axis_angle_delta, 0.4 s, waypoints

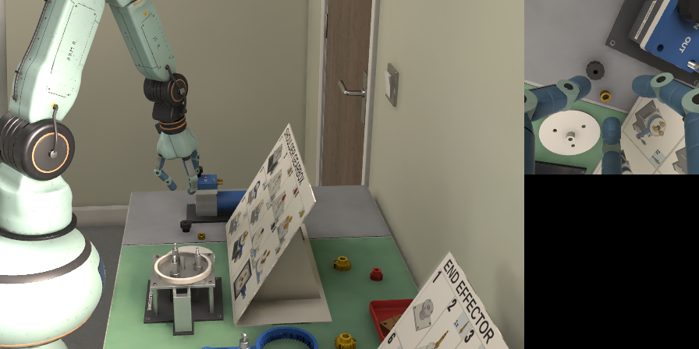R 331 153 121, 17 8 -98, 91 -39 12, 42, tips 0 -29 146, 25 14 146, -25 14 146. Base. Camera -162 -1460 878, 36 84 -40, 92 -39 0

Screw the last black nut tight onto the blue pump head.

position: -0.6 -0.9 -5.1; rotation: -0.17 0.13 0.98 45.7; gripper: 4.1; thumb: 0.0 0.0 0.0; index: -0.1 0.0 0.0; middle: 0.0 0.0 0.0
base: 0.0 0.0 0.0
